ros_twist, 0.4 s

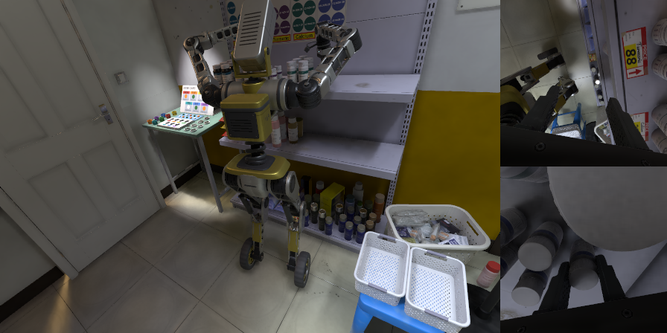R 540 -200 1131, 5 -9 -100, 89 45 0, 32. L 340 134 1202, 0 0 -100, 82 -58 0, 62. Base. Camera -868 -440 1448, 73 43 -53, 41 -90 -15

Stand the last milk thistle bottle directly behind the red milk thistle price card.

right_twist: {linear: {x: -0.002, y: 0.000, z: 0.029}, angular: {x: 0.08, y: 0.04, z: 0.00}}
right_gripper: {position: 0.047}
left_twist: {linear: {x: 0.000, y: 0.000, z: 0.000}, angular: {x: 0.00, y: 0.00, z: 0.00}}
left_gripper: {position: 0.062}
cmd_vel: {linear: {x: 0.000, y: 0.000}, angular: {z: 0.000}}
